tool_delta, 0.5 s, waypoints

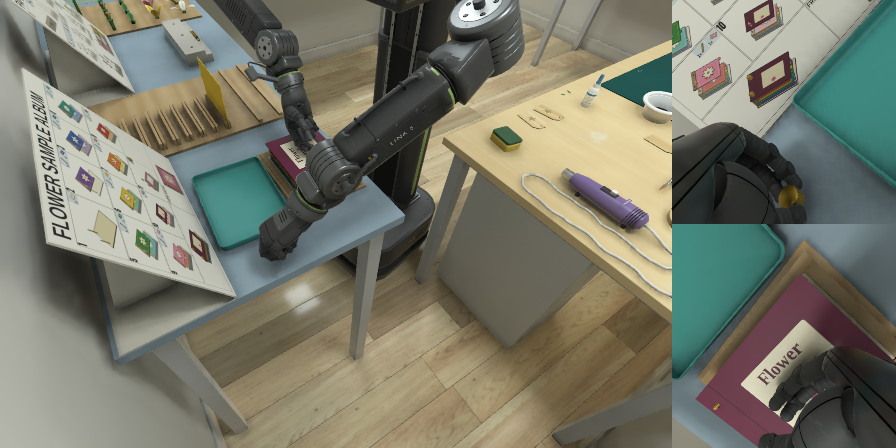R -56 483 628, 48 22 -85, -11 98 19, 18, tips 13 24 105, 20 55 105, 5 55 106, -8 34 56, -18 33 50. L -94 547 392, 1 100 0, 93 -1 37, 9, tips 13 -28 104, 21 -50 105, 4 -49 104, -9 -36 47, -18 -35 42. Base. Camera 1368, 1 77 64, 100 -1 0

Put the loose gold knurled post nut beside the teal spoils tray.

R501504500501500500504t500500500i500500499m500508501r500500499l499500500 L498497511501500500502t500501500i500499500m500499500r500500500l501501501 B500500500
